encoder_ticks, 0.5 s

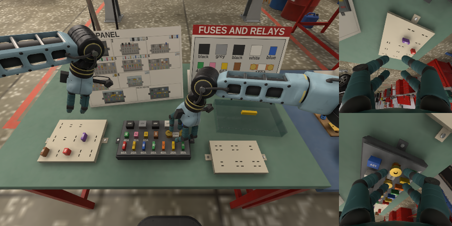R joints 90 34 -100 105 -80 68 42, 414 -34 71, -13 28 -95, -91 -42 0, 31, tips 18 -24 131, 19 23 131, -19 23 131, -19 -23 131. L joints 110 44 -115 95 -88 106 -114, 468 313 160, -17 47 -87, -94 -35 0, 25, tips 19 20 131, 19 -21 131, -19 -21 131, -19 20 131. Torso joints 702. Base. Head 0 52. Camera 130 0 546, 62 0 -78, 0 -100 0
3073,2440,907,3239,1142,2817,2529,31,18,-24,131,19,23,131,-19,23,131,-19,-23,131,3304,2547,742,3126,1047,3257,751,25,19,20,131,19,-21,131,-19,-21,131,-19,20,131,702,0,0,2048,2048,2634

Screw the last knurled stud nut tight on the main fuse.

3061,2421,919,3205,1172,2858,2372,31,18,-24,131,19,23,131,-19,23,131,-19,-23,131,3305,2547,742,3126,1047,3257,751,25,19,20,131,19,-20,131,-19,-21,131,-19,20,131,702,0,0,2048,2047,2634
